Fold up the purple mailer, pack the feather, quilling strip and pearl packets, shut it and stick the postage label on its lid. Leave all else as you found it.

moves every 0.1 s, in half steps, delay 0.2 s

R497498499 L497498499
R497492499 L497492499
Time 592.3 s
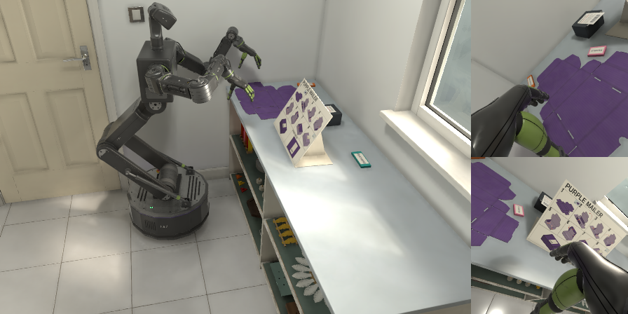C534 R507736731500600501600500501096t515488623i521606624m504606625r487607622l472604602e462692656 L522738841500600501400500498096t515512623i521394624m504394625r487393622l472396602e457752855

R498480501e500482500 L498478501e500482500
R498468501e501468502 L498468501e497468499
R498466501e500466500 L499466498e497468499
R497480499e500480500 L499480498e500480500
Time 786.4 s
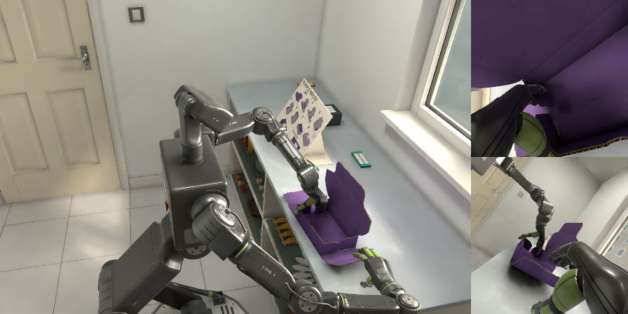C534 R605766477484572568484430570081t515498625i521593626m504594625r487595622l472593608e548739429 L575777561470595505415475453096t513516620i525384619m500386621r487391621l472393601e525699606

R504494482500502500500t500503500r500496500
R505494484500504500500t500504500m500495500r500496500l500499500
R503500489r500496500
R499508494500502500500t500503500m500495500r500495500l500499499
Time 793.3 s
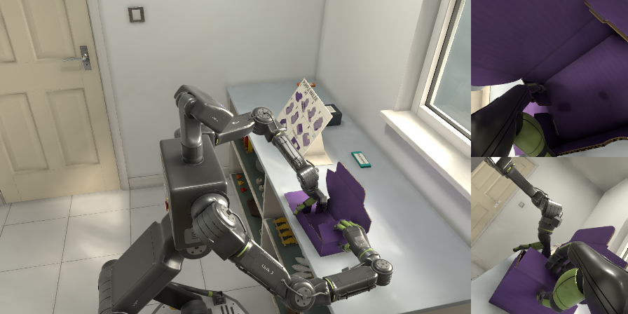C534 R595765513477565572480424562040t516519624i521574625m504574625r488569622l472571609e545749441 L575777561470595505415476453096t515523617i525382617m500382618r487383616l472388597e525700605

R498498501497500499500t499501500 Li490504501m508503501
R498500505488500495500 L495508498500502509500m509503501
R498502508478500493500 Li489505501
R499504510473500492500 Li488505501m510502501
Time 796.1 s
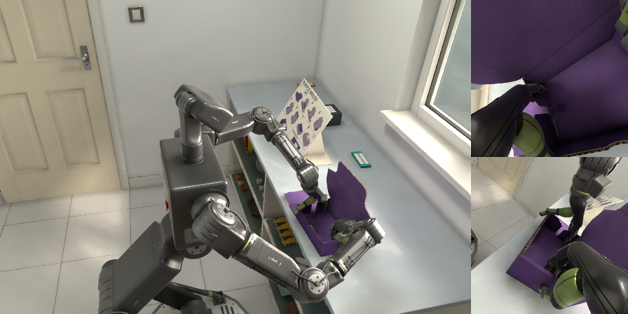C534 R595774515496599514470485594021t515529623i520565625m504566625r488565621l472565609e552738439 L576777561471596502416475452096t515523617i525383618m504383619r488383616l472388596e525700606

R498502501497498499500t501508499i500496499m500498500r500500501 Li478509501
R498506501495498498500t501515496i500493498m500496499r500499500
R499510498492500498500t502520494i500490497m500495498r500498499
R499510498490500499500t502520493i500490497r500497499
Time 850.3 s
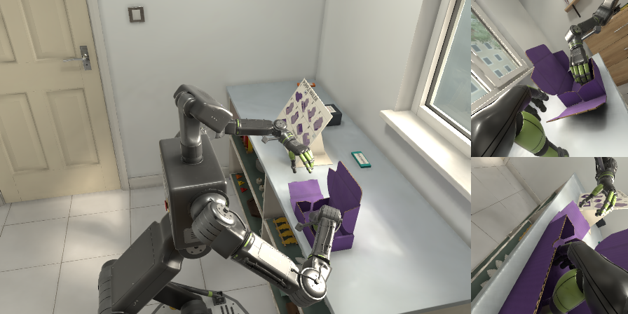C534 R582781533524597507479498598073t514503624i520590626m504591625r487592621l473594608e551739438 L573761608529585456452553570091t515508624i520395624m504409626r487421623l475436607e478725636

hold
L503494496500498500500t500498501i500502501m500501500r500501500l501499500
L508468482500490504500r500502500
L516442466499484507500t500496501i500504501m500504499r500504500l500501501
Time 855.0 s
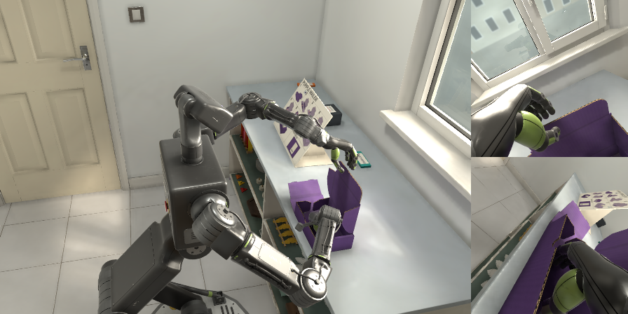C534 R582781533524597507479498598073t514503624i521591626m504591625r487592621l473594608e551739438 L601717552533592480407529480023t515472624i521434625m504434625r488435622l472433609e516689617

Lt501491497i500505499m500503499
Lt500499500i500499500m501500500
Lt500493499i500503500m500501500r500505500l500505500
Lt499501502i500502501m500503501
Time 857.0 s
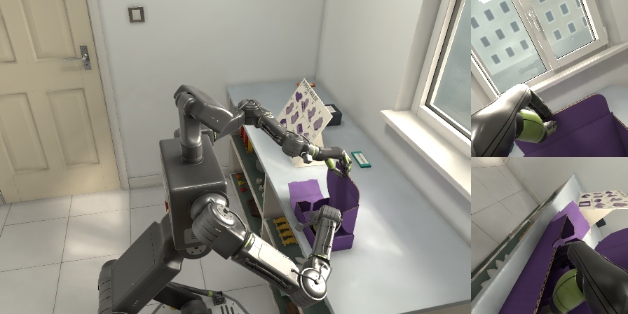C534 R582781533524597507479498598073t514504624i520591626m504591625r487592621l473594608e551739438 L600721550558580486419556483000t515459624i517447625m505447625r487449622l471445610e514698620

L491520500507498462500i503519491m500509495l502504499
L508532502506498465500
L523546506505496468500
L532556508505498472500t502470484l501505498
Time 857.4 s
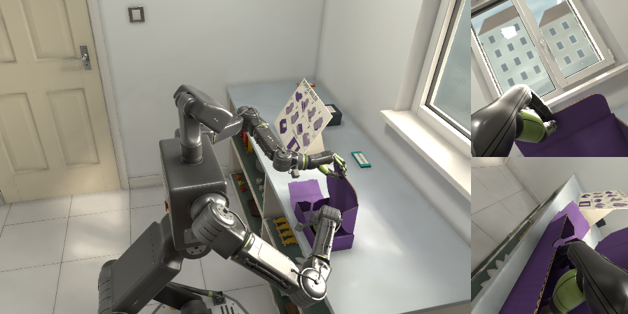C534 R582781533524597507479498598072t513504624i520591626m504591625r487592621l473594608e551739438 L597722550579561490438578487000t515459624i517446625m505447625r487449622l471444610e512707621

L533564507505498475500e505552479
L532564508505498475500e506550474
L524560507503498476500i500517492r501508496l500502500e505550472
L514542504500500484500
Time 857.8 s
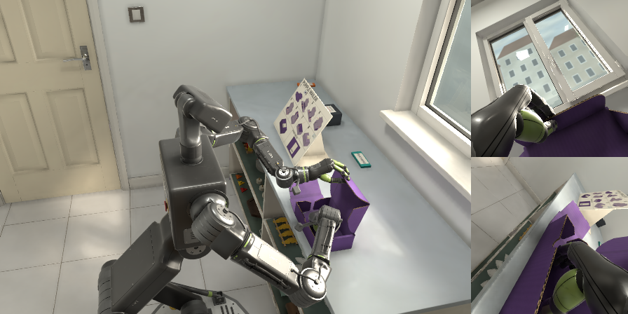C534 R582781533524597507479498598072t513504624i520591626m504591625r487592621l473594608e551739438 L603729551591541493459591492000t515459624i520447625m504447625r487447623l472447609e512718618

L505524502
hold
hold
hold
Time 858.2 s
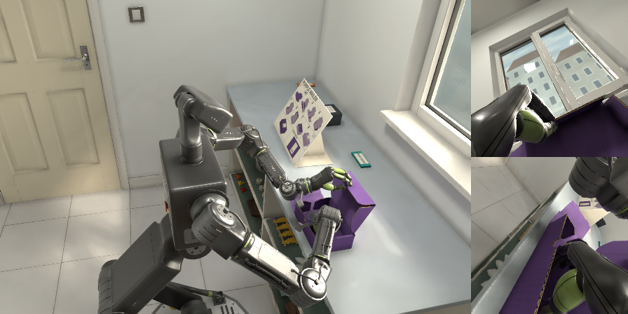C534 R582781533524597507479498598072t513504624i520591626m504591625r487592621l473594608e551739438 L606735551596528494472596494000t514460624i517448624m504447624r487447622l472448609e513725614

L499510503t503474488i503513494m500507497r501506497l500501500
L491504500497500506500t501491497i501504499m500502499r501502499
L484494500497500511500t500501500i499499500m500499500r500499500l500499500
L481488499497500511500t500503500i498497500m500497500r500497500l501498500
L481484499496498509500t500499500i499500500m500499500r499500500l500499500
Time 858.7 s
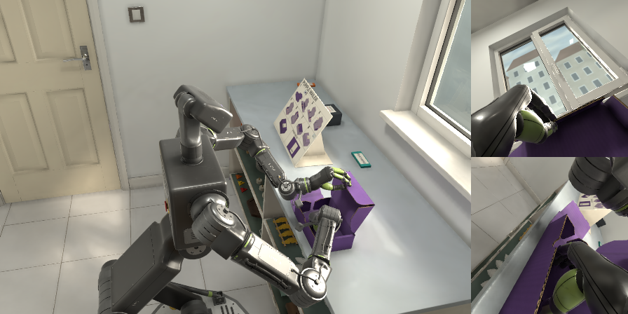C534 R582781533524597507479498598072t513504624i520591626m504591625r487592621l473594608e551739438 L604735551595530494470595494000t514462624i518448625m504446624r487446622l472448609e513725615

L483482498495498512500t500501500i499499500m500498500r500499500l499498500
L486482499496500518500t500505500i499494500m500494500r500492500l500493500
L488484499496500522500t501507500i500490500m500492501r501491499l500487500
L488484499495500528500t501505500i502492500m500495501l501491499e501466511
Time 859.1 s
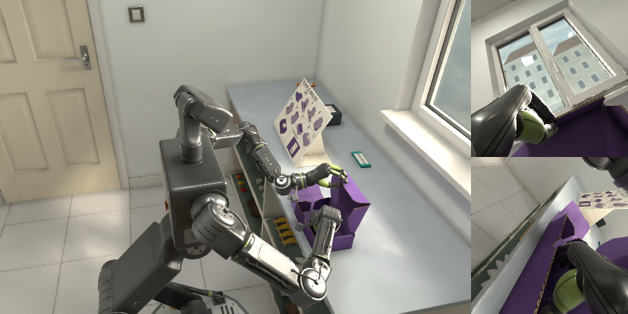C534 R582781533524597507479498598072t513504624i520591626m504591625r487592621l473594608e551739438 L600731550592538494462592491004t514463624i516445625m504444624r486444622l471446609e511722617

L487482498494500531500t501506500i504492500m500495500r501494500l500491500e504456512
L487480498494500531500t500505500m500495500l500494500
L484474500492500532500t500505500i502496501m500495500r500496500l500495500
L481466503492500532500t500506500i501496501m500495500r500495500l500495500
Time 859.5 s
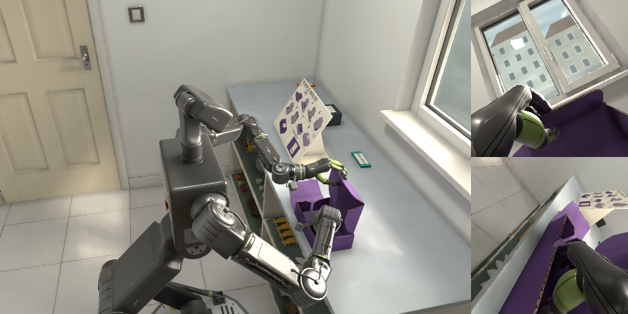C534 R582781533524597507479498598073t513504624i520591626m504591625r487592621l473594608e551739438 L597728550582556492443582487021t515471624i519434625m504435625r487434622l472432609e511715620

L476462506493500533500
L476460506494502531500r500498500l500498500e494444510
L484474504497502520500e495462507
L494492501499500507500e500484500
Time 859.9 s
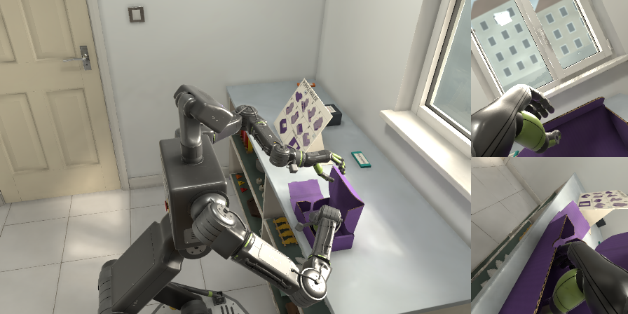C534 R582781533524597507479498598073t513504624i520591626m504591625r487592621l473594608e551739438 L592722550567573488426565483033t515477624i521430626m504430625r487428622l472427609e511705622

hold
hold
hold
hold
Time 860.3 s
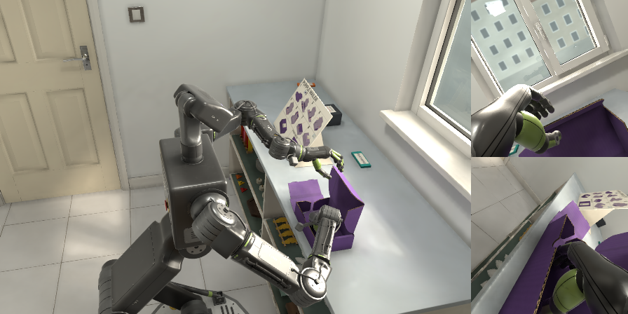C534 R582781533524597507479498598073t513503624i520591626m504591625r487592621l473594608e551739438 L590720551562577487422560483033t515477624i521429626m504429625r487429622l472427609e510700623

L469502526502506504500
L439508551506512511500
L438516567512522518500
L452524571518532525500t500502500i500498500m500497500r500498500l500497500
L458528575519536526500e397462544
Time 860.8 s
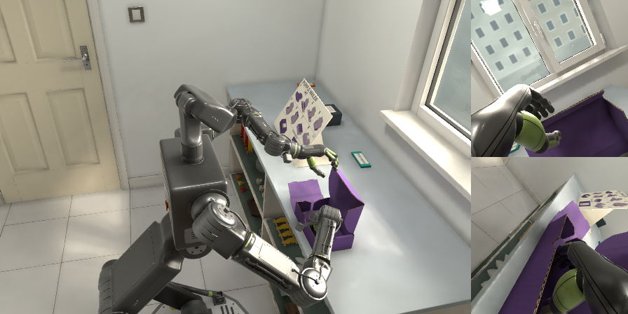C534 R582781533524597507479498598073t514504624i520591626m504591625r487592621l473594608e551739438 L584721556559580486419558487033t515478624i521429626m504429625r487429622l472427609e502700629

L462528573517538527500i500498500r500498500l500498500e410462530
L464528572518536529500
L465528571519536526500t500503500i500498500m501498500r500498500l500498500
L469532569514538522500r500498500
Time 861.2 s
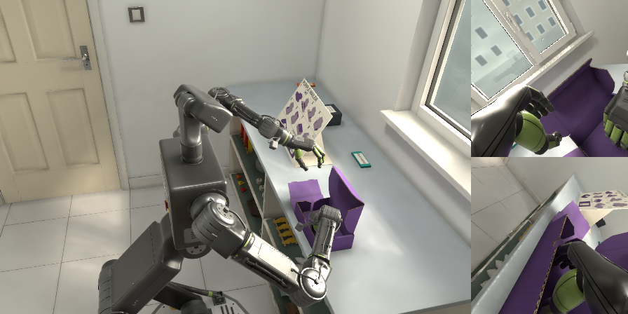C534 R582781533524597507479498598073t513503624i520591626m504591625r487592621l473594608e551739438 L573728572538591486410541517037t515479624i521427626m503427625r487427622l472424609e481693639

L473542569509538516500
L484550563499536503500
L494556556491534491500
Re497504504 L499558553486532487500e481554503
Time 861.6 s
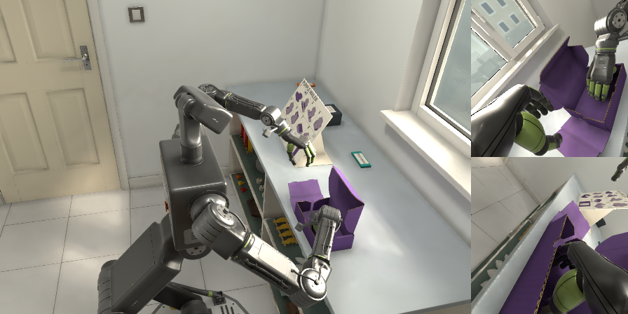C534 R582781533524597507479498598073t513503624i520591626m504591625r487592621l473594608e551740438 L566736588520597488414523545042t514482624i521425626m504425625r487425622l472422609e470692642

Re500496504 L502560554485532485500e493562499
L503562555484532483500t501501500i500498500m500498500r500498500l500499500e504560495
L504564557482534480500e522562490
L504570559482536480500l500499500e541570483
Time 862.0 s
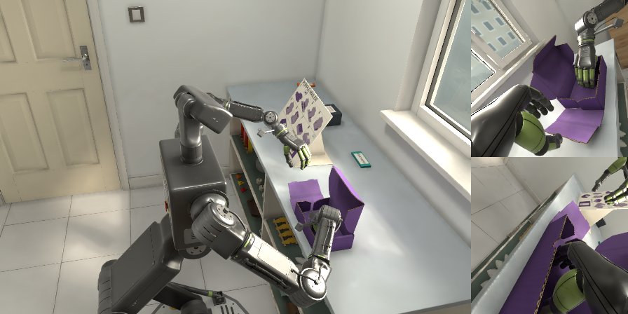C534 R582781533524597507479498598073t513503624i520591626m504591625r487592621l473594608e551739438 L565749600523594474429534562042t514482624i521425626m504425625r487424622l472422609e466703643

L507570555481534481500t500501500l500499500e560578472
L508566544482530483500e570580462
L508560523485524485500e569572456
L508554493487518489500e559558457
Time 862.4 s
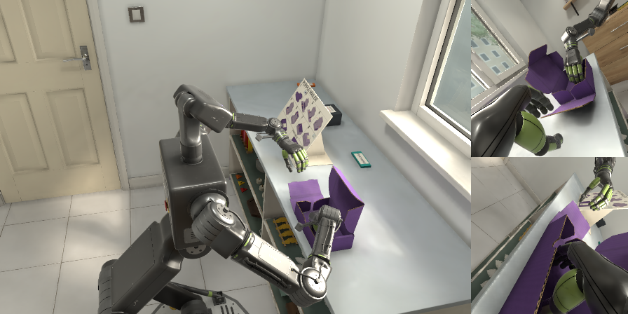C534 R582781533524597507479498598073t513503624i520591626m504591625r487592621l473594608e551739437 L566763612526585455453553571045t515483624i521424626m504423625r487423622l473421609e475718639

L508540477490510494500e538542466
L505520484496504497500
L502504495500502500500
hold
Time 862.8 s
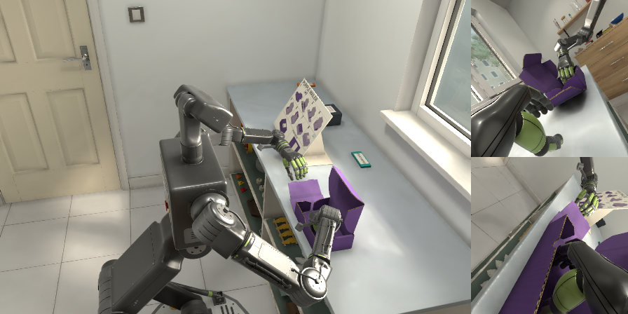C534 R582781533524597507479498598073t513503624i520591626m504591625r487592621l473594608e551739438 L567774613527576441468564569045t515483624i521423626m504423625r487423622l473421609e486732630

L502498499
hold
L502500495
L502502487
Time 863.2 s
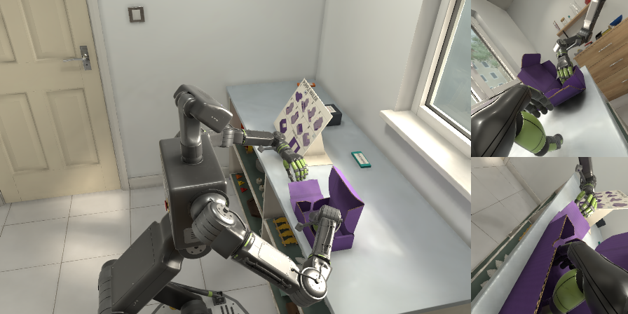C534 R582781533524597507479498598073t513503624i520591626m504591625r487592621l473594608e551739438 L568775612527576441469565570045t515483624i521423626m504423625r487423622l473421609e487732629

L503502480501502502500
L504502478
L505502479e497512495
hold
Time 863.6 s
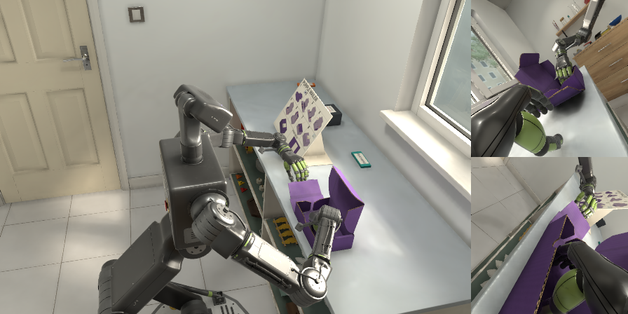C534 R582781533524597507479498598073t513503624i520591626m504591625r487592621l473594608e551739438 L568776609526577441469564570045t515483624i521423626m504423625r487423622l473421609e487733629

L501496490499502498500
L507482478494504497500
L511474465489506497500e505518488
L512474459489508497500m499499501e508522482
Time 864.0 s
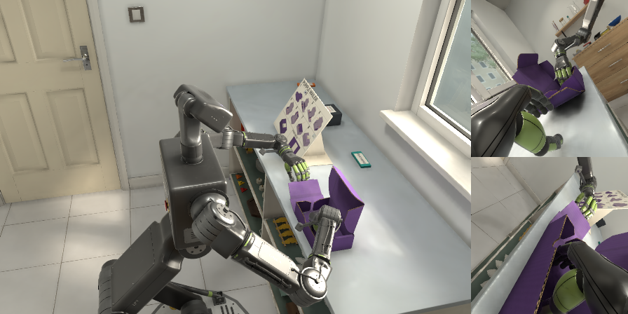C534 R582781533524597507479498598073t513503624i520590626m504591625r487592621l473594608e551739438 L569775607526576440470565570045t515483624i521423626m504423625r487423622l473421609e487734628

L511478458491508496500e509520484
L514480454491508496500
L512482455489508497500
L512484455489508497500
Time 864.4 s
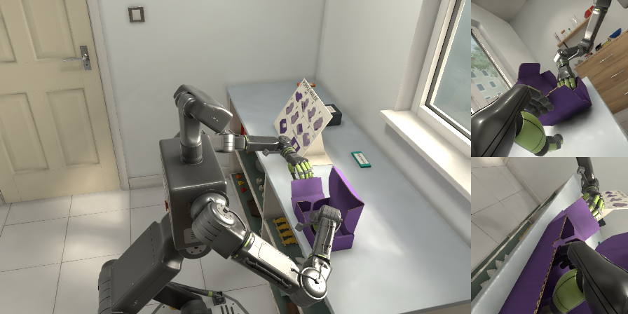C534 R582781533524597507479498598073t513503624i520591626m504591625r487592621l473594608e551739438 L571769598525570433476571566045t515483624i521423626m503423626r487423622l473421609e488738625

L514490454492508498500
L514494454492508498500
L513496452489508497500m501499499e524520469
L513498452490508499500i500499500
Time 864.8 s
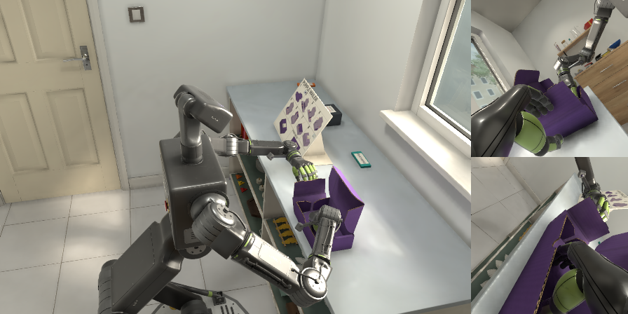C534 R582781533524597507479498598073t513503624i520591626m504591625r487592621l473594608e551739438 L574767588522564426482577561045t515483624i521423626m503423626r487423622l473421609e492740622

L514500449493508499500
L515498451
L511496453504502500500t500498500i500502500r500502500l500502500
L509494454513502502500t500492499i500505499m500502500
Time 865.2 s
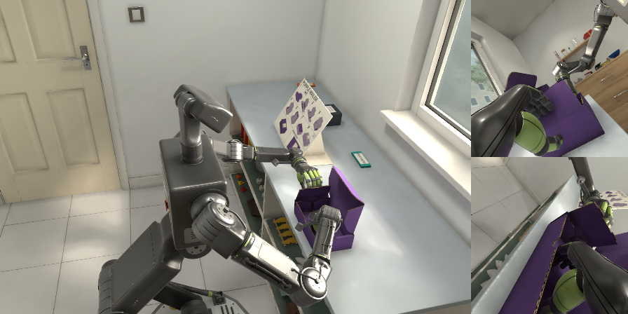C534 R582781533524597507479498598073t513503624i520591626m504591625r487592621l473594608e551739438 L577766577518559421486581557046t515483624i521423626m504422625r487423622l473421609e497744615

L506496460515502503500t501484498i500507499m500504500
L503498476t500501500i500497500m500503500
Li500494501
Lt500506501i501493502
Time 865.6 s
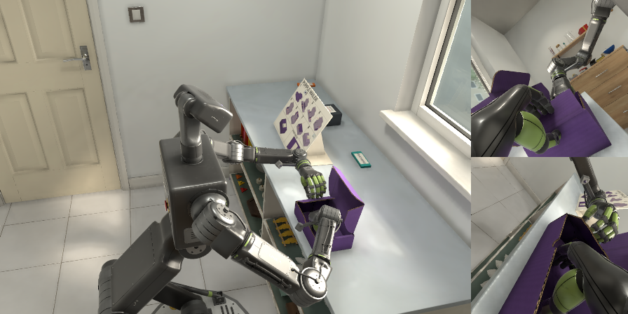C534 R582781533524597507479498598073t513503624i520590626m504591625r487592621l473594608e551739438 L578765569516565426486576564033t515476624i521431624m504425625r487424622l473422609e498744614

Lt500504501i500497501m500499501
Li500501500
hold
hold
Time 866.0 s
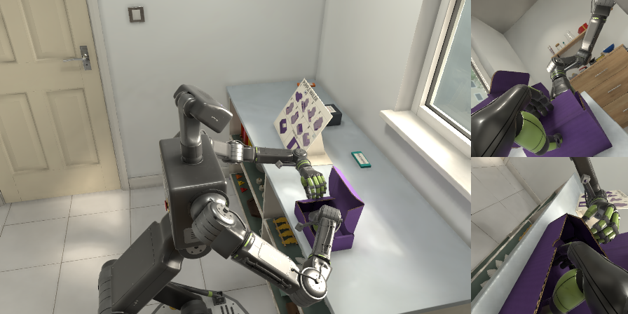C534 R582781533524597507479498598073t513503624i520591626m504591625r487592621l473594608e551739438 L579765569516565426486576564043t515482625i521424626m504426624r487424622l473422609e498744615

L503504494515500503500
L505506488531500506500m499497502
L505508488536500508500t500499500
L505508488534500509500t500499499e509468518
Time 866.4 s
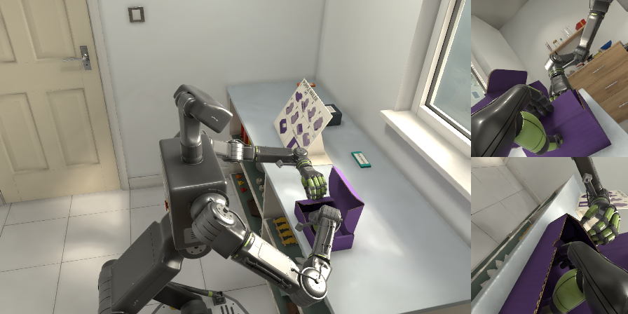C534 R582781533524597507479498598073t513503624i520591626m504591625r487592621l473594608e551739438 L579766568515571431485571569043t515483625i521425626m504426625r487424622l473422609e498744615

L505510488534500509500t500498499
L504514486534500509500
L502516487534500509500
L502518487534500509500m500500499
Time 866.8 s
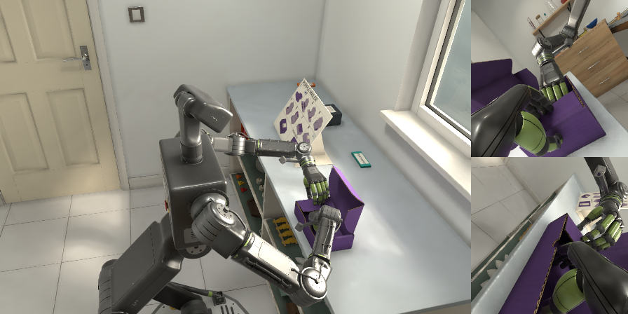C534 R582781533524597507479498598073t513503624i520591626m504591625r487592621l473594608e551739438 L580768567510587452481549585043t515482624i521425626m503424626r487424622l473422609e500737619

L501520490535500506500t500497500m501501499
L501520493533502507500t500499500i500501500m501502499r500506500l500506500
L500522496532502508500t500492499i500505499m500503499r500507500l500507500
L501522497531500506500
